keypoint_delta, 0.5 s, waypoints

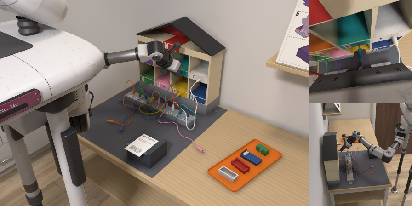R 92 670 1313, 43 74 52, 77 0 -64, 10. Base. Camera 865, -1 53 85, 100 2 0

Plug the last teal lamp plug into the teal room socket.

R508501510508499494492499507 B500500500
